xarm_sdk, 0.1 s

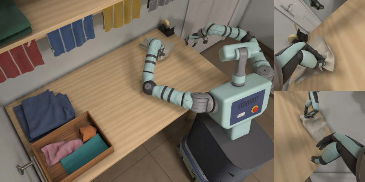R 615 -5 891, 0 0 -100, 77 64 0, 32, tips 12 17 104, 18 62 105, 3 62 105. L 659 207 834, 0 0 -100, -57 82 0, 0, tips 13 -31 105, 18 -40 105, 5 -42 105. Base. Camera -313 839 2052, 51 -24 -83, -40 -91 2
right.set_servo_cartesian([614.8, -5.2, 890.7, 179.9, 0.2, 130.0])
right.set_gripper_position(338)
right.move_thumb(12.2, 17.1, 104.2)
right.move_index(17.7, 61.6, 105.2)
right.move_middle(3.3, 61.8, 105.0)
left.set_servo_cartesian([658.7, 207.0, 834.4, 179.7, 0.0, -145.5])
left.set_gripper_position(0)
left.move_thumb(12.6, -31.2, 104.6)
left.move_index(17.6, -39.7, 104.7)
left.move_middle(4.7, -41.7, 104.9)
base.move(0.0, 0.0, 0.0)

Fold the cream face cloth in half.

right.set_servo_cartesian([633.0, 6.1, 881.0, 179.9, 0.2, 137.5])
right.set_gripper_position(341)
right.move_thumb(12.3, 16.8, 104.2)
right.move_index(17.7, 61.7, 105.2)
right.move_middle(3.3, 61.9, 104.9)
left.set_servo_cartesian([637.3, 203.8, 836.6, 179.8, -0.1, -145.9])
left.move_thumb(17.4, -64.6, 86.0)
left.move_index(14.7, -18.1, 91.5)
left.move_middle(4.1, -30.9, 98.4)
base.move(0.1, -0.2, 0.0)
